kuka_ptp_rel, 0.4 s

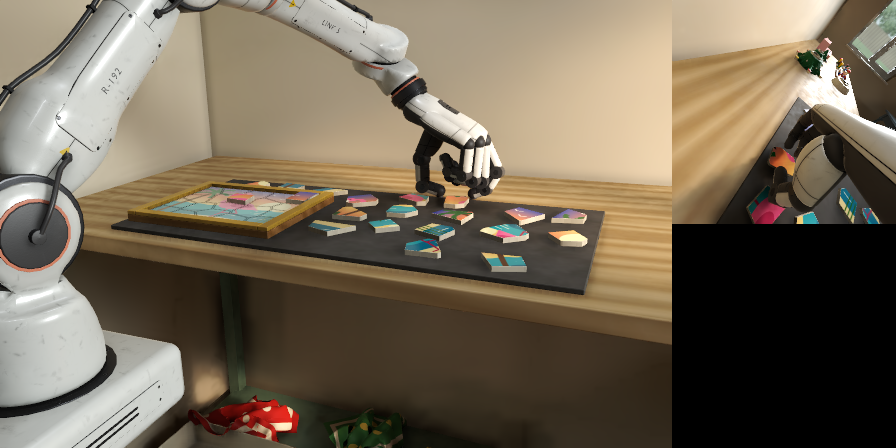R joints 19 36 75 -60 71 66, 692 -335 16, 0 0 -100, 6 -100 0, 21, tips 24 36 154, 24 97 157, 9 62 105, -14 57 94, -30 56 84. Torso joints 358. Camera -385 -569 309, 88 38 -29, 39 -92 -3

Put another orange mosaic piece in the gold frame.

PTP_REL {A1 -0.03, A2 0.37, A3 0.19, A4 -0.06, A5 -0.51, A6 0.62}
